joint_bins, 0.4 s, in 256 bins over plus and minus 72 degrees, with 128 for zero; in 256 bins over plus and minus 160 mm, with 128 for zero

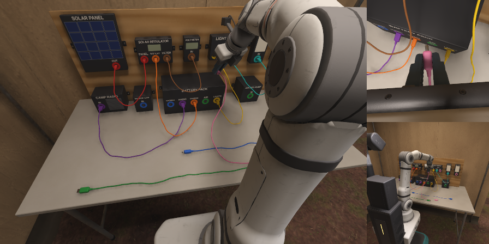R joints 17 4 96 22 59 -48, 579 -81 263, 45 20 -87, 39 -92 -1, 13. Torso joints 274. Base. Head -8 44. Camera 5 139 550, 71 -10 -70, -14 -99 0

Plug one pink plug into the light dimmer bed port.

138 148 98 118 132 151 0 128 128 128 128 128 128
